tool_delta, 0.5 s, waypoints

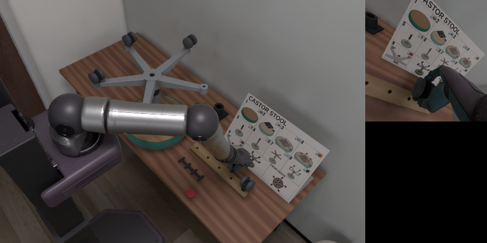R 244 1177 727, 0 100 0, 84 0 55, 39, tips 15 17 124, 23 65 125, 6 77 125, -10 43 56, -22 42 51. Base. Camera 1307, 1 77 64, 100 -1 0

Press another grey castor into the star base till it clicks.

R580422350500500538486t502535490i498485495m500481494r500500500l501499500 B500500500
